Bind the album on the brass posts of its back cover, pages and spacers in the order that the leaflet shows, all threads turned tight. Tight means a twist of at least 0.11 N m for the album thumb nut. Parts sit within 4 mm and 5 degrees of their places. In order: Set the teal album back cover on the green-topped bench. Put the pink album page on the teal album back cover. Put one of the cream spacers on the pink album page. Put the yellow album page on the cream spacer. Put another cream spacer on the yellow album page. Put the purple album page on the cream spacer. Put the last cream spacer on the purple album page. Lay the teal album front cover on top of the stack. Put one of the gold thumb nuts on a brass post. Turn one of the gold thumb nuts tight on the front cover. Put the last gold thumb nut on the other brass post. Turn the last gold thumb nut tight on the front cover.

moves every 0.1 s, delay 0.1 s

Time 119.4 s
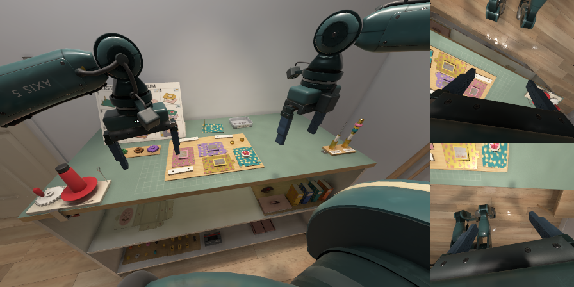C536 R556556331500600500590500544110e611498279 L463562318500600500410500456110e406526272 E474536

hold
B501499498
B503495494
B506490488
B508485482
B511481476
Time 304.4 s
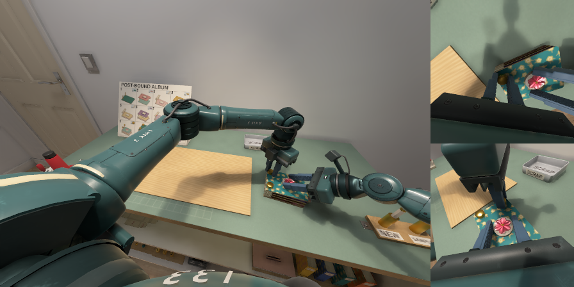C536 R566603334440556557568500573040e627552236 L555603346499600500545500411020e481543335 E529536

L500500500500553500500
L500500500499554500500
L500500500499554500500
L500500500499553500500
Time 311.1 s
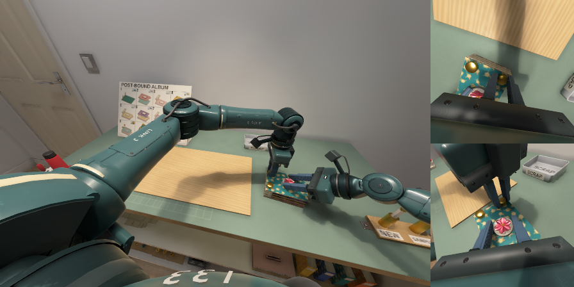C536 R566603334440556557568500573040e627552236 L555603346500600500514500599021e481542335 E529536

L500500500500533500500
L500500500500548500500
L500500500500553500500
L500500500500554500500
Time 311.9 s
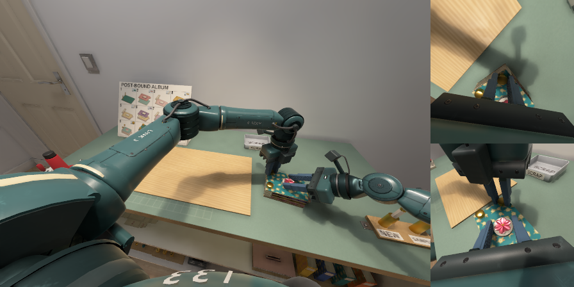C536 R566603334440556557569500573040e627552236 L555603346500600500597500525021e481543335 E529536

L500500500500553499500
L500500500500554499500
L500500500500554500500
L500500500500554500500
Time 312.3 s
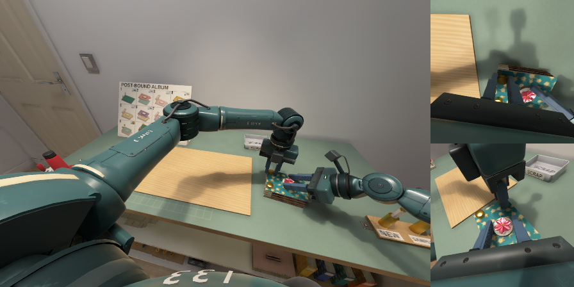C536 R566603334440556557569500573040e627552236 L555603346500600500582500442021e481543335 E529536

L500500500499554500500
L500500500499554500500
L500500500500554500500
L500500500500554499500
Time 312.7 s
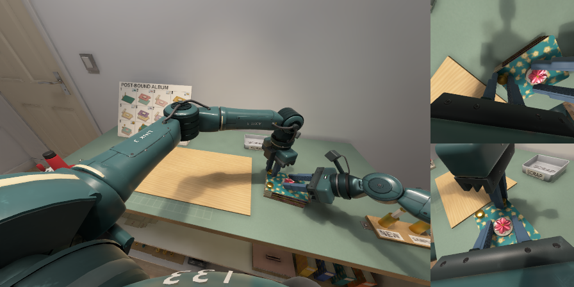C536 R566603334440556557569500573040e627552236 L555603346500600500518500402021e481544335 E529536

L500500500500554499500
L500500500499554500500
L500500500500554500500
L500500500500554500500
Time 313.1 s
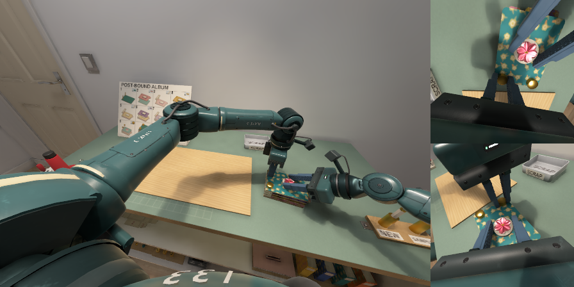C536 R566603334440556557569500573040e627552236 L555603346500600500444500417021e481544335 E529536

L500500500500554500500
L500500500499554500500
L500500500499554500500
L500500500500554500500
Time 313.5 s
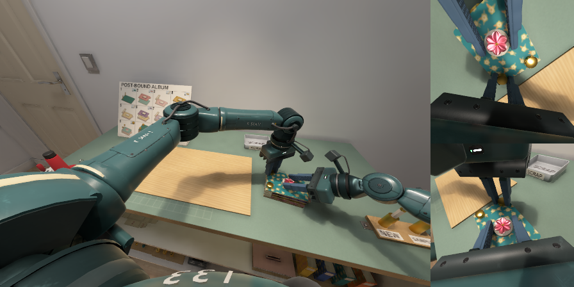C536 R566603334440556557569500573040e627552236 L555603346500600500402500480021e481544335 E529536

L500500499500555500500
L500500500500554500500
L500500500500554500500
L500500500500554500500
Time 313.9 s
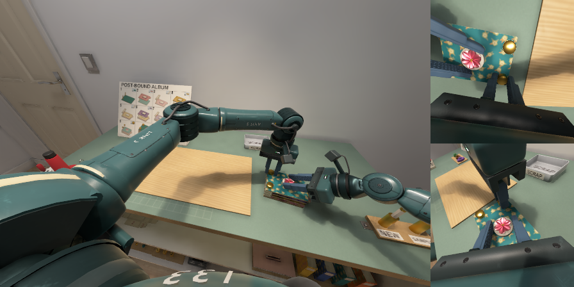C536 R566603334440556557569500573040e627552236 L555603346500600500416500554021e481544335 E529536

L500500500500555500500
L500500500500543500500
L500500500500522500500
hold
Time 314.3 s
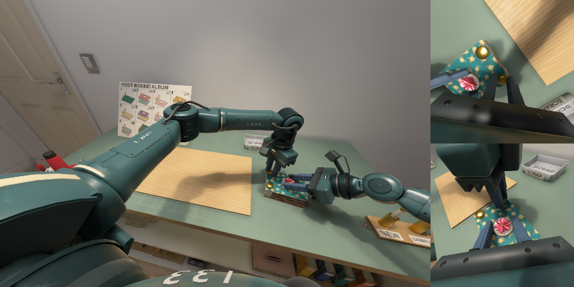C536 R566603334440556557569500573040e627552236 L555603346500600500467500595021e481544335 E529536

L500500500500501500500
hold
L500500500500500500505
L500500500500500500510
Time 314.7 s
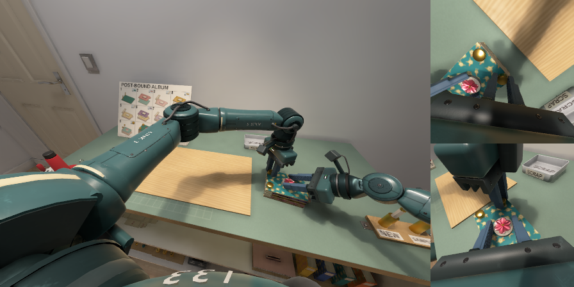C536 R566603334440556557569500573040e627552236 L555603346500600500469500595021e481544335 E529536

L500500500500500500509
hold
hold
L500500500500489500500
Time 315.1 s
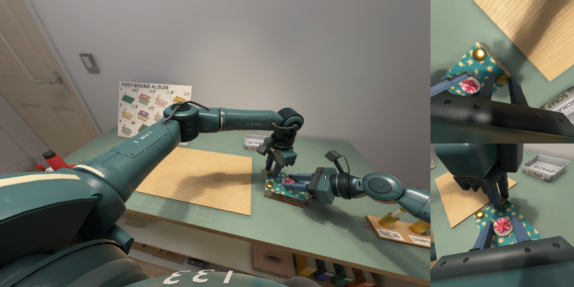C536 R566603334440556557569500573040e627552236 L555603346500600500469500595030e481544335 E529536

L500500500500469500500
L500500500500454500500
L500500500500449500500e501496501
L499500500500448500500
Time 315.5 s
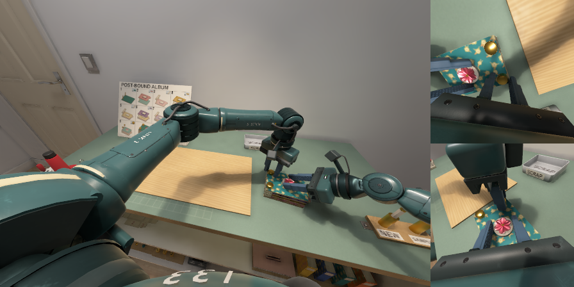C536 R566603334440556557568500573040e627552236 L555603346500600500423500564030e481544335 E529536

L500500500500448500500
L500500500500447500500
L500500500500448500500
L500500500500448501500
